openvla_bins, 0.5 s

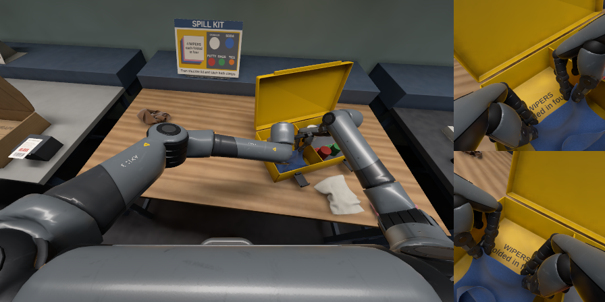R 341 -12 715, -17 82 55, -34 -57 75, 2, tips 15 41 123, 24 54 126, 6 64 122, -14 43 57. L 246 11 698, 32 71 63, 12 63 -77, 0, tips 16 -38 124, 24 -53 126, 6 -53 122, -14 -42 56. Base. Head 0 55. Camera 660, 0 -57 -82

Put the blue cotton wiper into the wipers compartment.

124 126 146 137 125 129 0 128 128 128 128 128 128 128 128 128 128 128 128 124 125 146 136 125 130 0 128 128 128 128 128 128 128 128 128 128 128 128 128 128 128 128 128
